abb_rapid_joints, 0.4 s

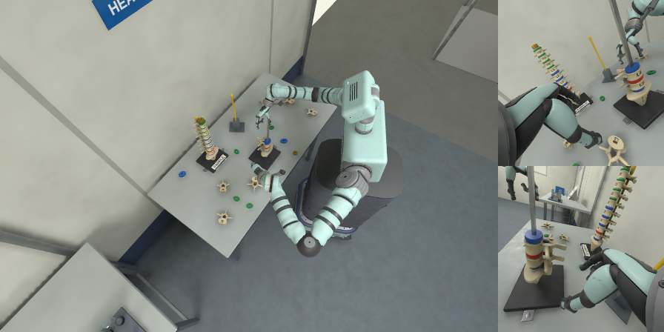R joints 39 42 -10 101 104 -90 33, 523 -167 853, -25 42 -87, 83 56 4, 41, tips 13 3 105, 12 76 105, 5 36 62. L joints 59 79 -49 124 82 -41 48, 497 153 913, 3 -36 -93, -83 51 -23, 43, tips 13 -1 104, 13 -77 105, 5 -37 63. Torso joints 178. Base. Camera 389 714 2056, 12 -45 -89, -98 -20 -4
T_ROB_R: MoveAbsJ [38.6,41.8,-10.5,100.8,103.6,-89.8,32.5], vmax, fine, tool0;
T_ROB_R: g_MoveTo 40.5;
T_ROB_R: Set_thumb [13.2,2.9,104.5];
T_ROB_R: Set_index [12.3,75.7,105.2];
T_ROB_R: Set_middle [5.5,36.4,62.0];
T_ROB_L: MoveAbsJ [58.5,79.2,-49.1,124.0,81.9,-41.3,47.9], vmax, fine, tool0;
T_ROB_L: g_MoveTo 42.6;
T_ROB_L: Set_thumb [12.8,-1.5,104.1];
T_ROB_L: Set_index [12.9,-76.6,105.1];
T_ROB_L: Set_middle [5.0,-36.8,62.8];
Set_torso [177.7];
Set_base [0.0,0.0,0.0];

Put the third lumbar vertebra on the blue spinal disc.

T_ROB_R: Set_thumb [13.1,3.3,104.5];
T_ROB_R: Set_index [12.3,75.6,105.2];
T_ROB_R: Set_middle [5.5,36.2,61.1];
T_ROB_L: MoveAbsJ [47.4,65.3,-50.0,120.3,54.5,-54.8,86.3], vmax, fine, tool0;
T_ROB_L: g_MoveTo 42.7;
T_ROB_L: Set_thumb [12.4,-0.9,104.6];
T_ROB_L: Set_index [13.0,-76.6,105.1];
T_ROB_L: Set_middle [5.0,-36.8,62.9];
